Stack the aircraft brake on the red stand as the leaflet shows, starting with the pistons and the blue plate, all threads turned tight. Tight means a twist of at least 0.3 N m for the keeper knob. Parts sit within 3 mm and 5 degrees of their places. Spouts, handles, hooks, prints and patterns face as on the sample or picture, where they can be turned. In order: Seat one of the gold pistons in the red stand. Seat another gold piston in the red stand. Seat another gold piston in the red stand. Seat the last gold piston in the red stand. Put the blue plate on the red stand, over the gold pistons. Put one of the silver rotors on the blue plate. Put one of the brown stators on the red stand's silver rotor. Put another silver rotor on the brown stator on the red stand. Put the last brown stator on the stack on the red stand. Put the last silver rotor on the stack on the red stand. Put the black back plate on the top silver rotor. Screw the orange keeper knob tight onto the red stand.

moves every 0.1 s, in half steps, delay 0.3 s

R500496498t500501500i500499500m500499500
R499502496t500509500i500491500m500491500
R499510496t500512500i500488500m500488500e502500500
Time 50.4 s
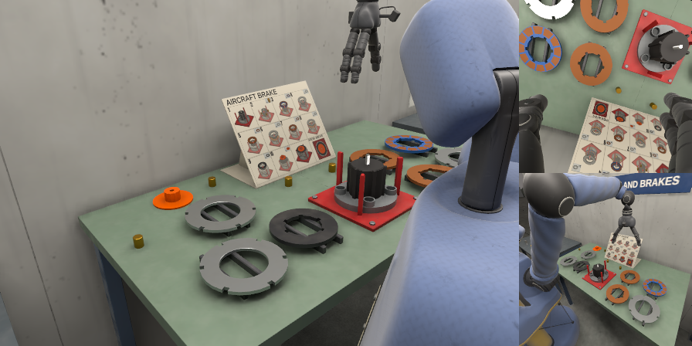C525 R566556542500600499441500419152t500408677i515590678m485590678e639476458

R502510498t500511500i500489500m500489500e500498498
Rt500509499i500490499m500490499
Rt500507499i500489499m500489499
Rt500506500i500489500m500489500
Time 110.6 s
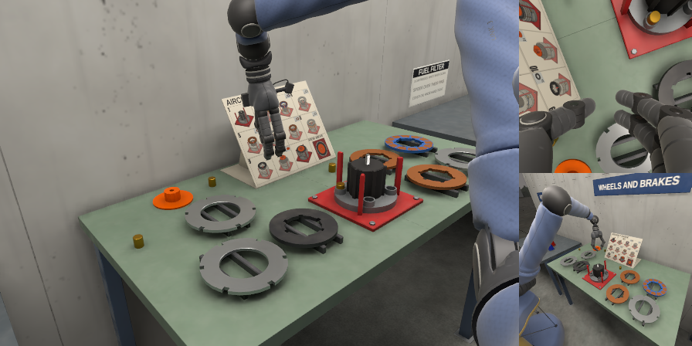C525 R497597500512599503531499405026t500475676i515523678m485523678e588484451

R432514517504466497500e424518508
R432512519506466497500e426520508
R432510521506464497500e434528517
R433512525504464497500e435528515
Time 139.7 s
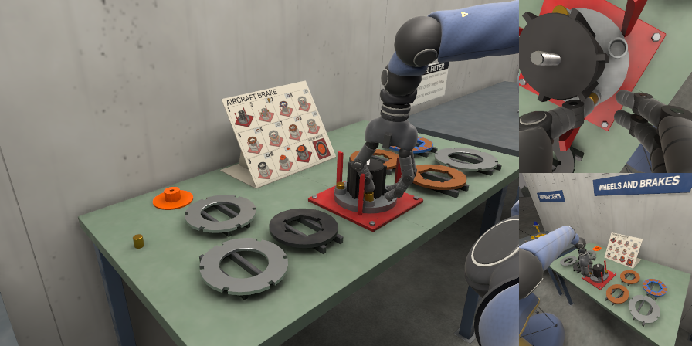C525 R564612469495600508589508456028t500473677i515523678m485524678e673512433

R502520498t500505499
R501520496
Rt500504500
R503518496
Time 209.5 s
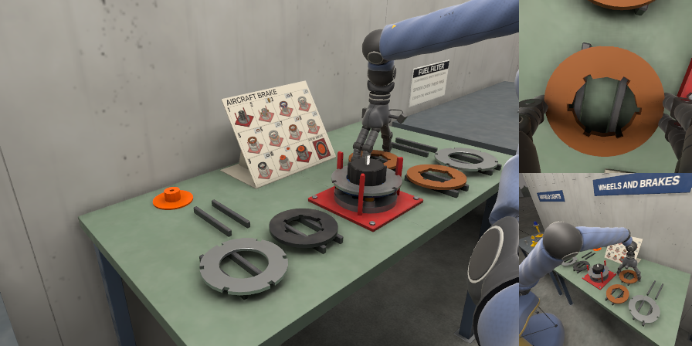C525 R579626546499600499432498426146t500414676i515582676m485582676e642508457

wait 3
Rt500513503i500486504m500486504
Rt500525505i500476505m500477505
Rt500537505i500468505m500468505
hold
hold
Ri500484503m500484503
Ri500483503m500483503
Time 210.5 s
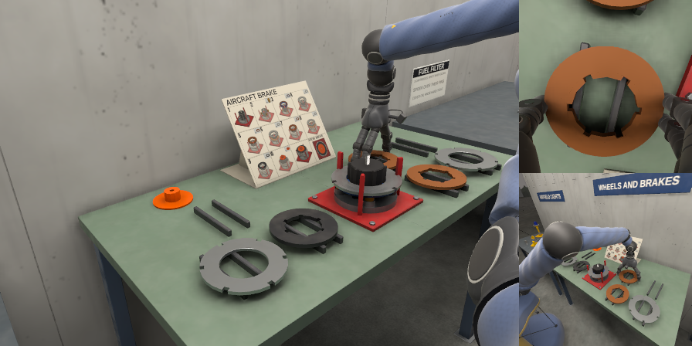C525 R579626545499600498433498426146t500414676i515582677m485582677e642509457

R502498498i500482503
Rt500535505m500480504
Rt500533504
Rm500480504
Ri500480504
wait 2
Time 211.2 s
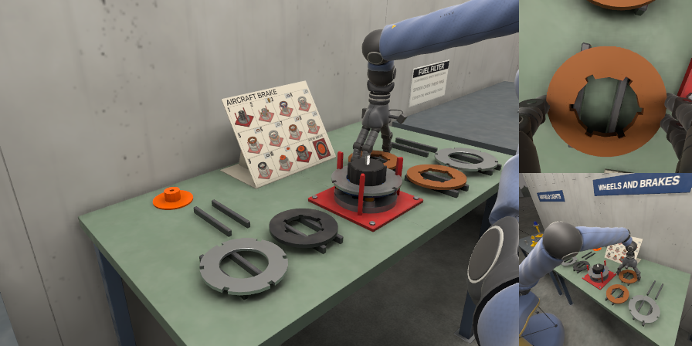C525 R579626545499600499432499426146t500417677i515585676m485585676e642508457

Rt500511502i500485504m500485504
Rt500524504i500475506m500475506
Rt500536504i500467506m500467506
Rm500469505
R502494500i500470505
R502490498
R502486498
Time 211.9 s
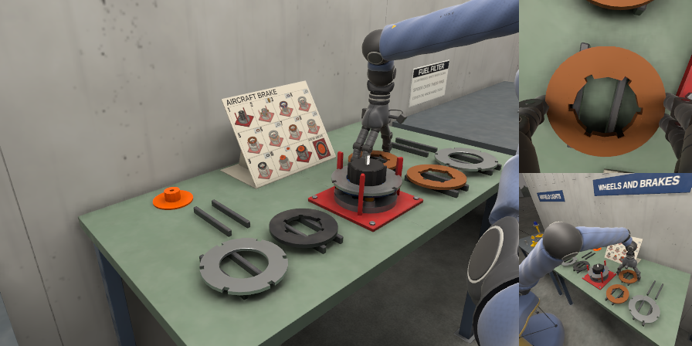C525 R579626545499600498432498426145t500416676i515583677m485584677e642509457

R502482498
R502478498
R500476498
R500480498
R500480498
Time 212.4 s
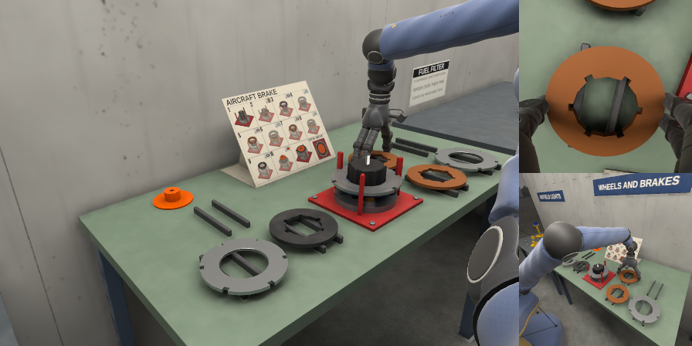C525 R579625545498600498432497426145t500415676i515583677m485583677e642508457

R502484498
hold
hold
hold
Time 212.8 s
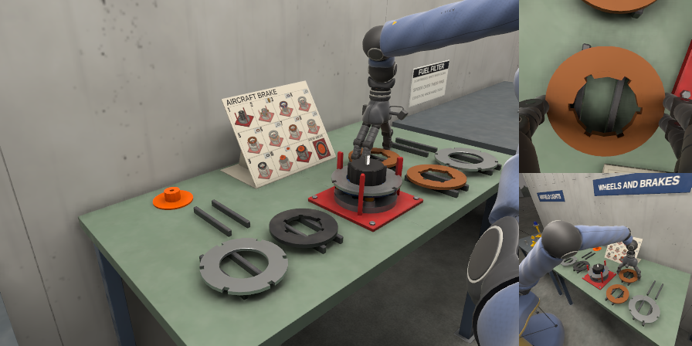C525 R579623545498600497432497426145t500415676i515583677m485583677e641507456

R500478498
R500462498
R501444496
R501432496500502500500
R499420490500504500500
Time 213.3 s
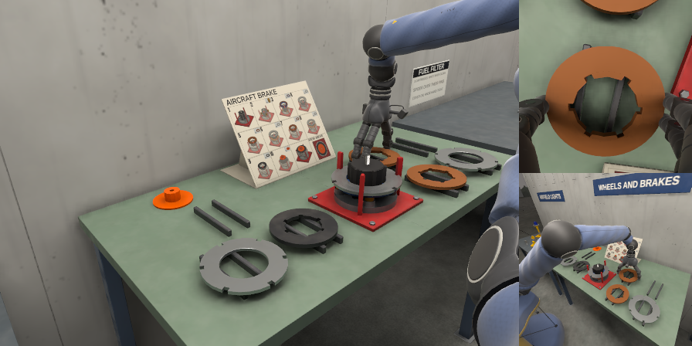C525 R579622545498600497433497426145t500415676i515583677m485583677e641507456

R496416482500504498500t500538504i500472504m500472504
R492422471500504498500
R487434459500504500500
R485448447500504500500
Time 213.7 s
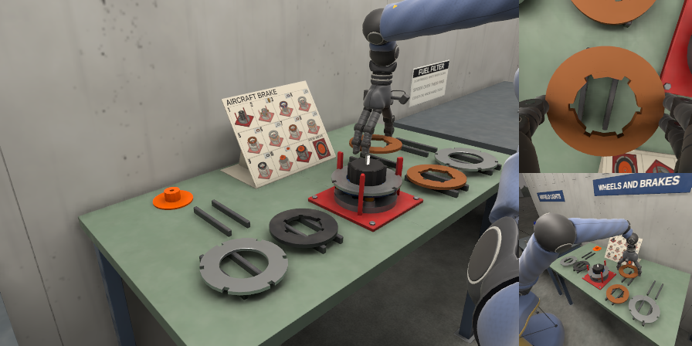C525 R579610545498600497431497427145t500415676i515583677m485583677e639501452

R481458434500504500500
R473466419500504500500
R469474405500504500500e529492472
R466478396498504500500e531496472
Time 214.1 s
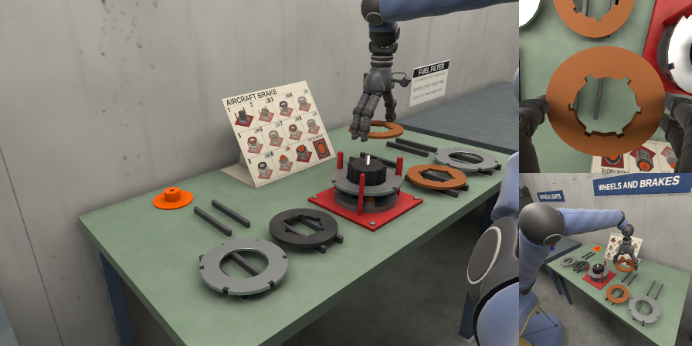C525 R576597537499600498429498429145t500416676i515583677m485583677e639494445

R466478394498506500500e529498474
R466482396498506500500e525500477
R467484399498504500500e524500481
R470490411498504500500e521504489
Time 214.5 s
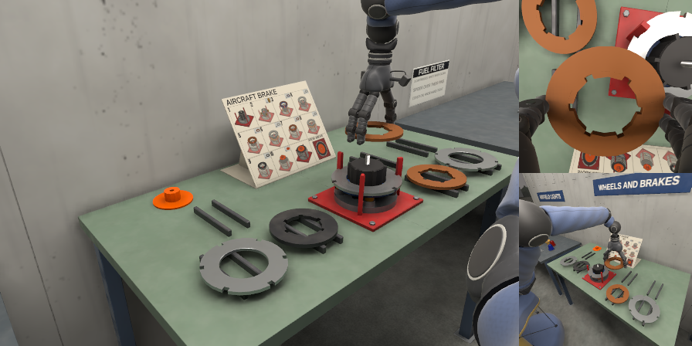C525 R569593518499600499427499432145t500416676i515583677m485583677e646492437

R476498426e516508498
R483510446496502501500t500539504e513514506
R489518463e510518513
R493524479498502502500e508520517
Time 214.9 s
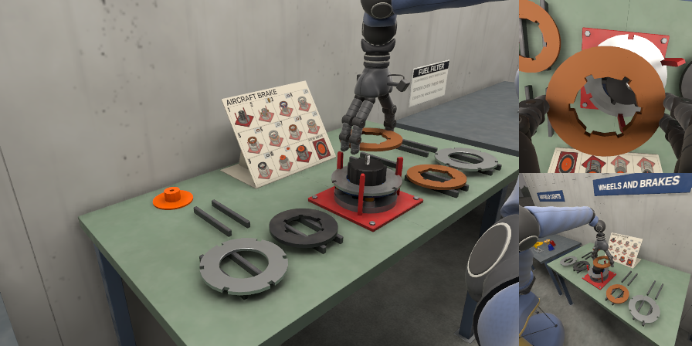C525 R563591499500600500425500434145t500416676i515583677m485583677e652492431

R497522490e506518517
R499510496e502512514
Re499506508
R502490498500500500500
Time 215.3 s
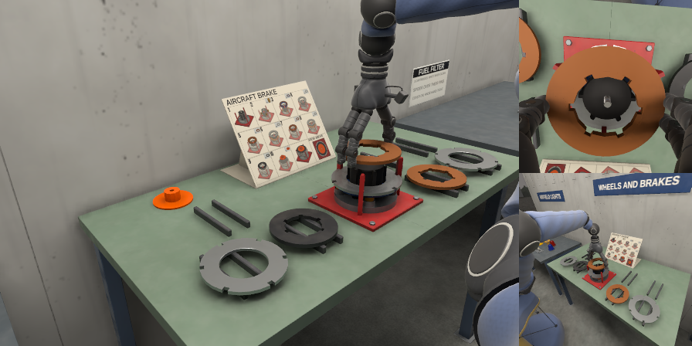C525 R559596489500600499423499436145t500416676i515583677m485584677e654495432

hold
hold
hold
R502498498
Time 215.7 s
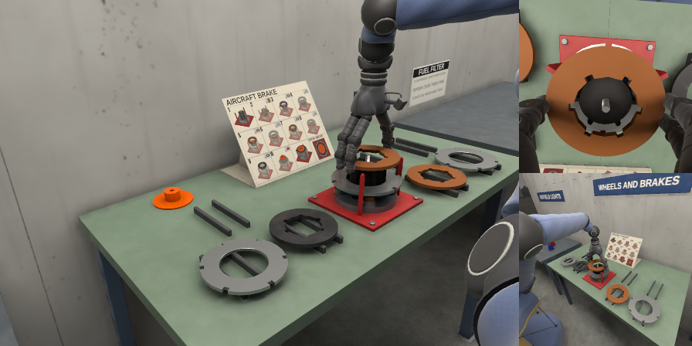C525 R559599488500600499423499436145t500416676i515583677m485584677e655496434

R502506498
R502508498
R500508498
R499508496
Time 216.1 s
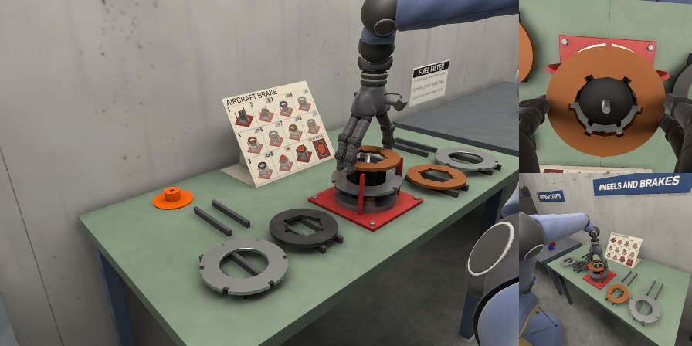C525 R559600488500600498423499436145t500416676i515583677m485584677e655496434

R501512496
R502516498
R502518498
R500512498
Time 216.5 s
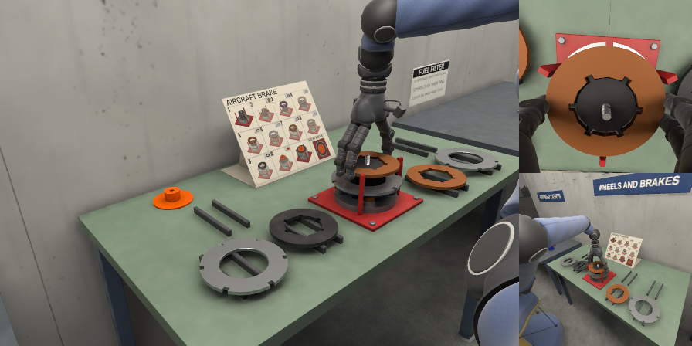C525 R559604488500600499423499436145t500416676i515583677m485584677e656498436

R500506498
R502500498
Rt500540504i500473504m500472504
hold
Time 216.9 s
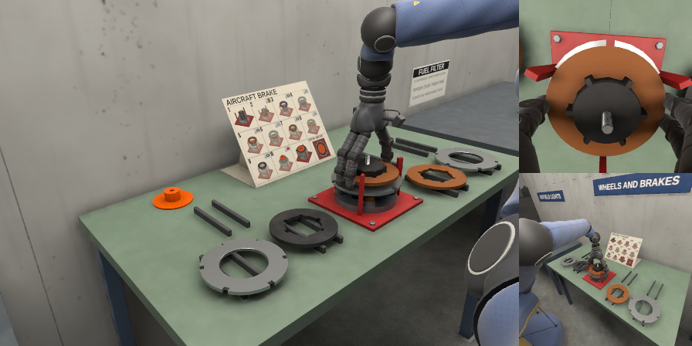C525 R559609488500600498423499436145t500416676i515583677m485584677e656501439

hold
R500500498t500520504i500486503m500486503
Rt500499500i500499500m500499500
Rt500498500i500501500m500501500
Rt500497500i500502500m500502500
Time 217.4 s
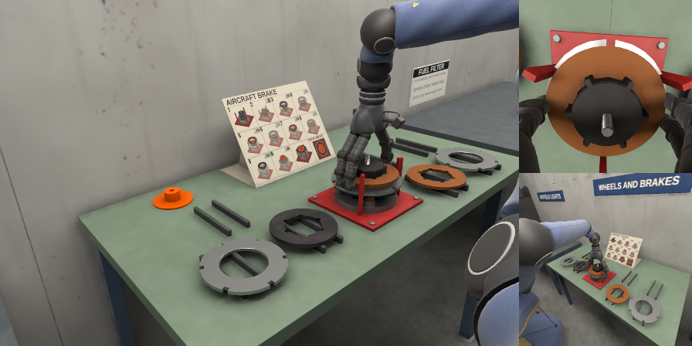C525 R559610488501600499423500436145t500416676i515584676m485584676e656501439

R502498498t500497500i500504500m500504500
Rt500493500i500507501m500507501
Rt500486496i500513497m500513497
R502494498t500478488i500518491m500517491
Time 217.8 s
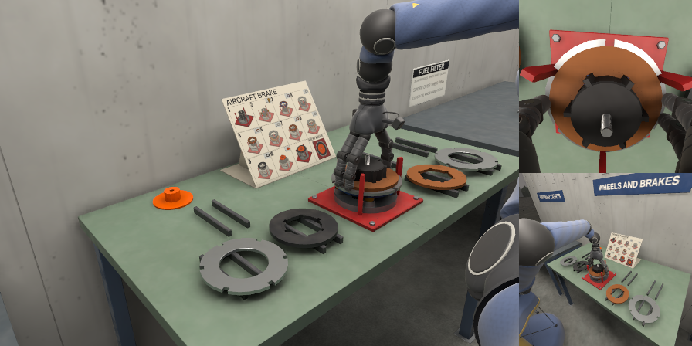C525 R559610488500600499423500436149t500414676i515585676m485586676e656501439

R502464498t500472480i500522486m500522486
R504432499t500479483i500520487m500520487
R521418509500504500500t500488490i500513491e496462456
R542420525500510500500t500499498
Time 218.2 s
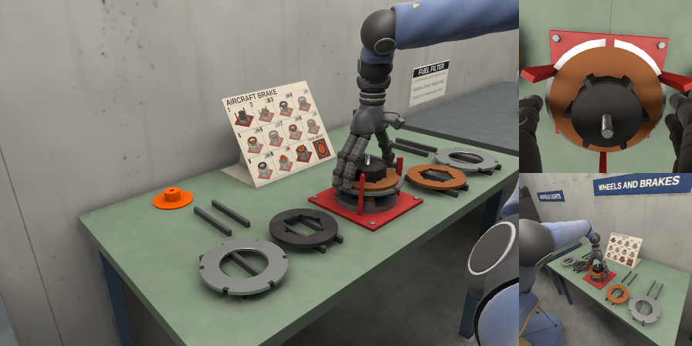C525 R559610488500600499423499436152t500400672i515599673m485599674e656502439

R566444540498516502500t500501500
R583476550498518502500m500500499
R590496555498518500500
R590504555500518500500
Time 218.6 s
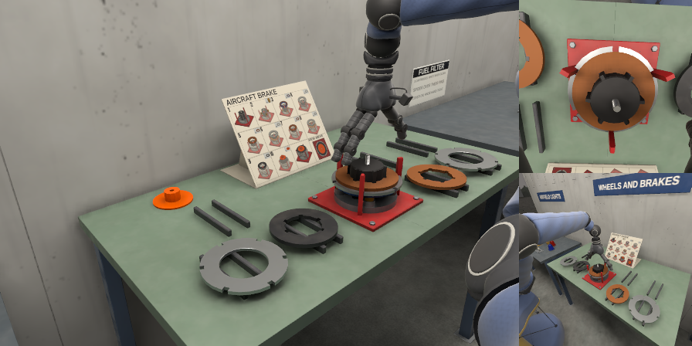C525 R564595491500600499421499439152t500380656i515618661m485618661e656494430

R590506553502518500500
R592508553502518500500
R590508555500518500500
R588508555500518500500
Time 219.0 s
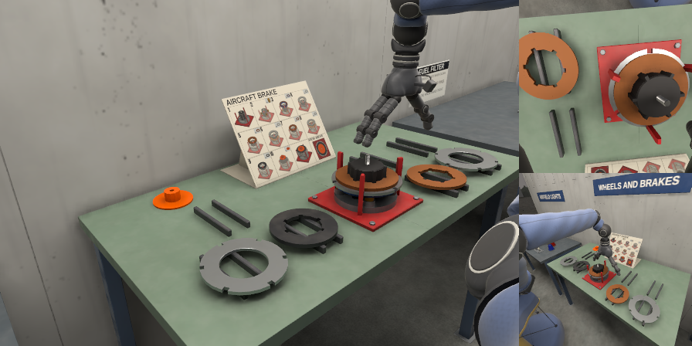C525 R582593503497600497413496450152t500381657i515618660m485617661e663496425

R588508555502520500500
R590508553502520500500
R590508553500518500500
R590510555500518500500e483492510
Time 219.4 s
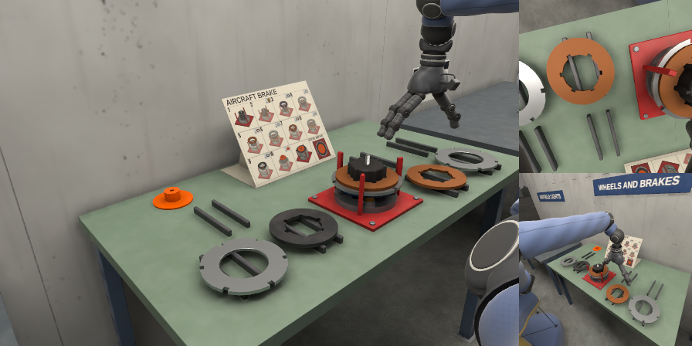C525 R602595514495600496408494462152t500381657i515618660m485617661e667499423

R588510555502518500500e473480508
R588508555502518500500
R585518551502518500500
R581534550502518500500
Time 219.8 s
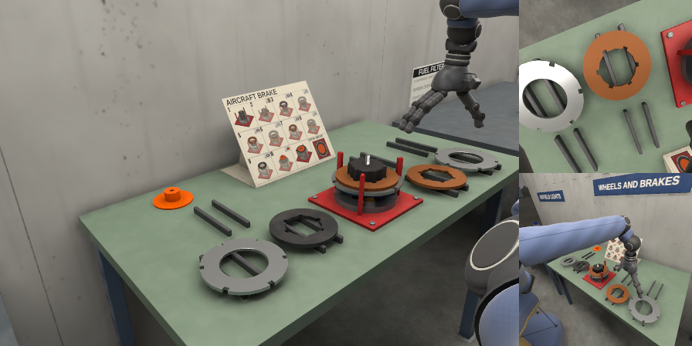C525 R622597526492600496403492476152t500381657i515618660m485617661e668500424

R564548540502518500500
R542560529502516500500
R522558513502512500500
R506546503502508500500
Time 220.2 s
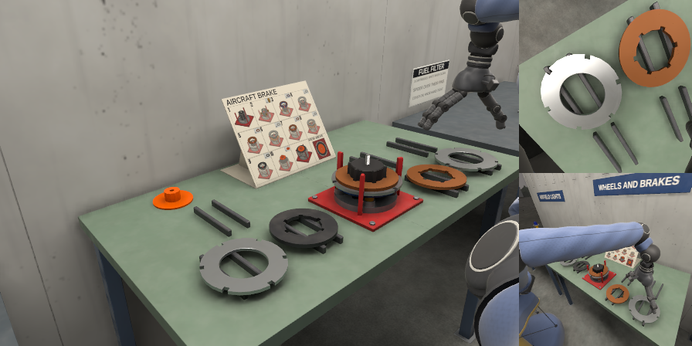C525 R638601536491600498401491488152t500381657i515618660m485617661e667502428

R500524500
R498506500502502498500
hold
R498496498
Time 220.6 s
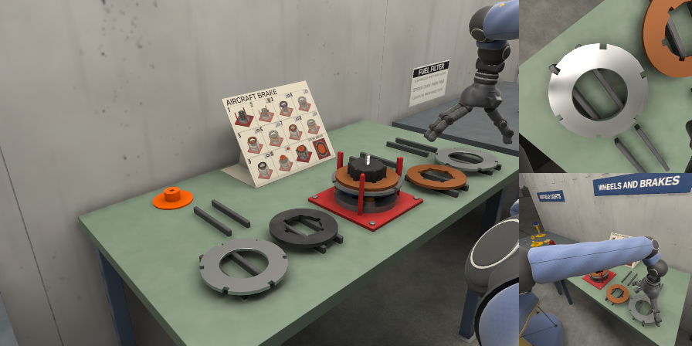C525 R647614542489599499401489499152t500381657i515618660m485617661e672510431

hold
hold
hold
R496496499
hold
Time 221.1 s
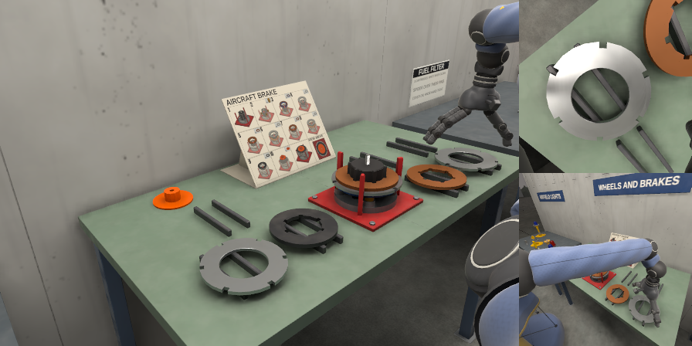C525 R647615542490600500400490499152t500381657i515618660m485617661e673511431

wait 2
R497520496500498500500
R496542497
R492548499500498502500
R488540500
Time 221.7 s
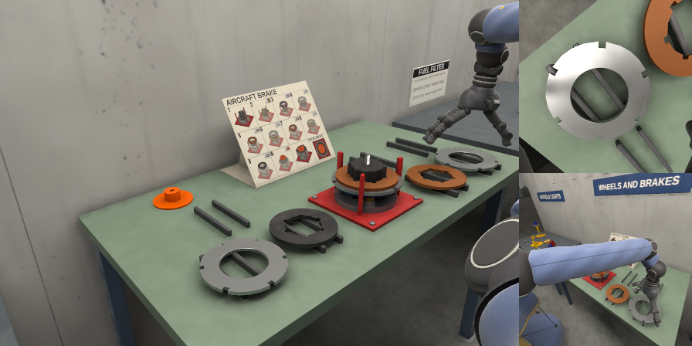C525 R646615542490600500400490499152t500381657i515618660m485617661e673511431

R488526498500498500500
R492516497
R496508497
hold
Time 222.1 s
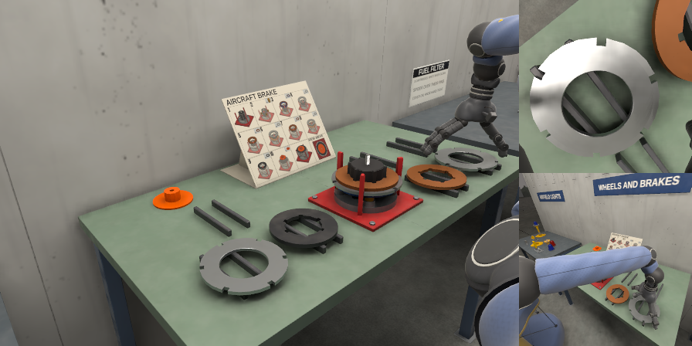C525 R645623542489599499401489498152t500381657i515618660m485617661e676516433

hold
hold
Ri500492507m500493506
Ri500488509m500489508
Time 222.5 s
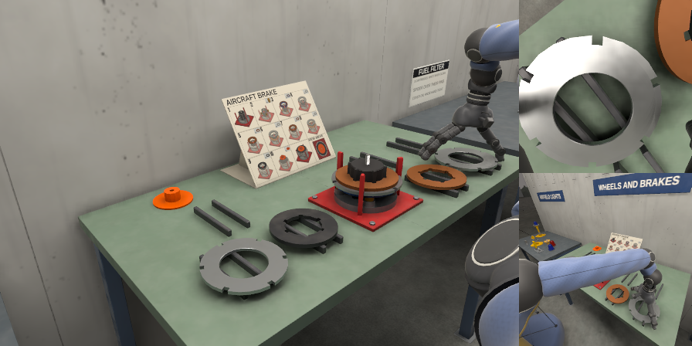C525 R644627541490599499401490497152t500381657i515618660m485617661e676517434

Ri500487509m500489508
Ri500485509m500488508
Ri500486508m500488507
Ri500487507m500488507
Ri500490505m500489506
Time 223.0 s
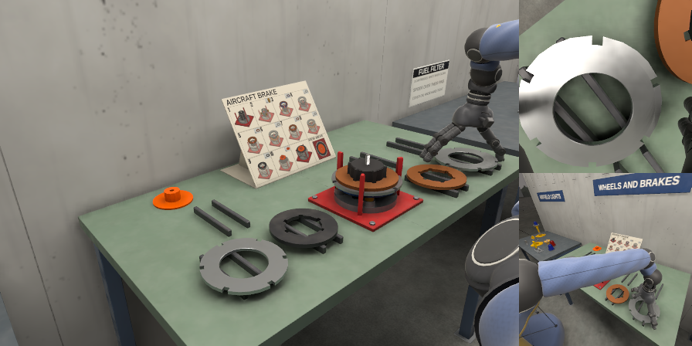C525 R644627541490599499401490497152t500381657i515608668m485608668e676517434

hold
Ri500497502
hold
hold
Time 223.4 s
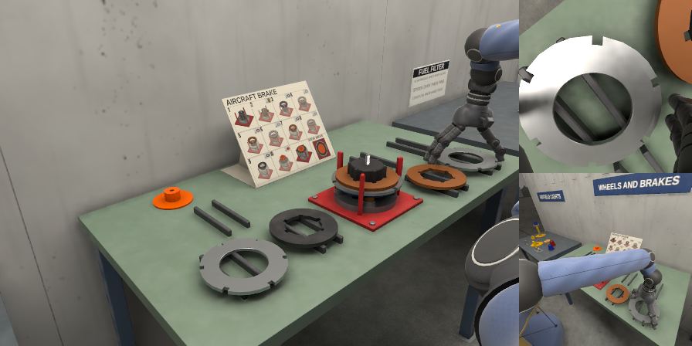C525 R644627541490599499401490497152t500381657i515593676m485595676e676517434

Rt500506505i500495500m500494500
Ri500495500
Rt500506505i500495500m500495500
Rt500505504i500496500m500495500
Rt500499499i500495500m500495500
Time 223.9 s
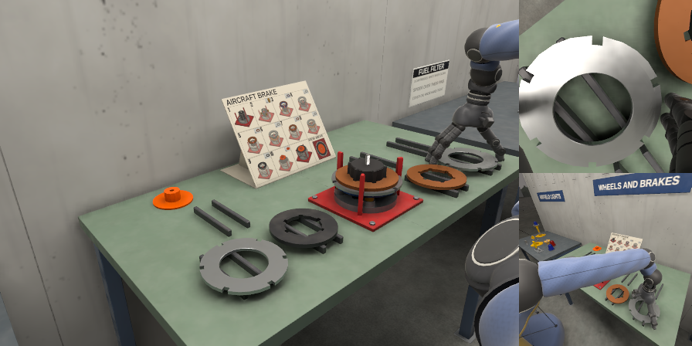C525 R644627541490599499401490497152t500382658i515589678m485589678e676517434

Rt500499499i500496500m500495500
Ri500496500m500501500
Rt500511507i500494502m500492502
Rt500522513i500485504m500482504
Rt500530515i500476504m500473504
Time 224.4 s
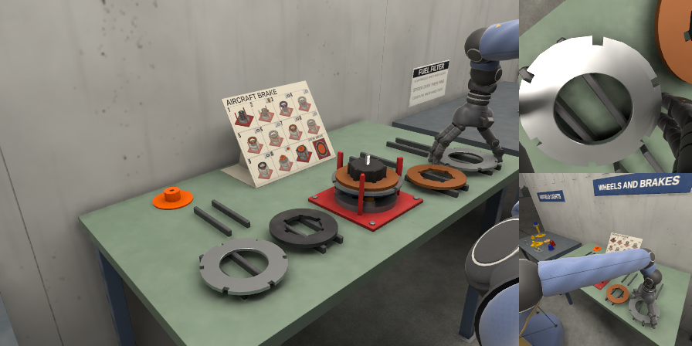C525 R644627541490599499401490497152t500386661i515581678m485581678e676517434

Ri500476504
Rt500542519i500464500m500462500
hold
hold
